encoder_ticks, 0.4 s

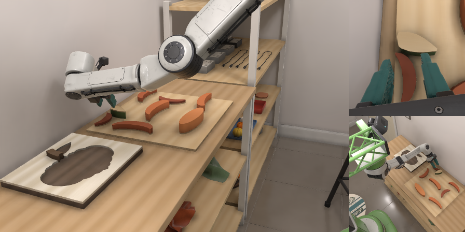R joints -43 40 47 47 -71 -78 -85, 897 34 83, 16 -64 -75, -97 -24 0, 41. Torso joints 536. Base. Camera 106 981 540, 44 -81 -39, -88 -47 -2
1561,2499,2585,2588,1244,1156,1076,41,536,0,0,2048

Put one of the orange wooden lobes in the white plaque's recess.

1576,2520,2587,2562,1246,1145,1098,41,536,0,0,2048
